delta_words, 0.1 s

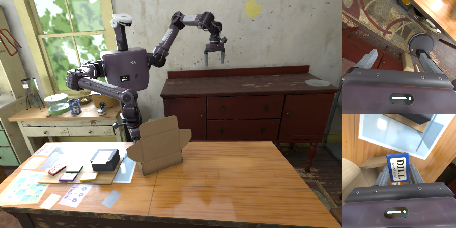R -230 626 955, 0 100 1, -35 -1 94, 51. L 260 289 1348, 0 100 0, -92 1 -40, 110. Base. Camera 743, -3 42 91, 100 7 0

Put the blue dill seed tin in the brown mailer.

R right 50 up 1 near 7 ccw 4 close 10 L right 0 tipaway 0 B500500500
